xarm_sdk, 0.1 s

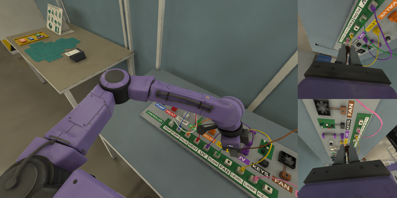R 531 -427 244, -3 45 -89, -100 -3 1, 15. L 432 -161 207, 0 -49 -87, 100 3 -1, 15. Base. Camera 121 35 694, 61 30 -73, 45 -89 0
right.set_servo_cartesian([530.5, -427.1, 244.4, 179.1, 26.7, -88.5])
right.set_gripper_position(134)
left.set_servo_cartesian([432.2, -160.7, 207.0, -179.4, 29.1, 91.8])
left.set_gripper_position(134)
base.move(0.0, 0.0, 0.0)

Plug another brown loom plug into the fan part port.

right.set_servo_cartesian([552.4, -449.2, 188.9, 179.9, 28.7, -88.6])
right.set_gripper_position(0)
left.set_servo_cartesian([441.8, -179.5, 158.7, -179.9, 30.0, 89.5])
left.set_gripper_position(0)
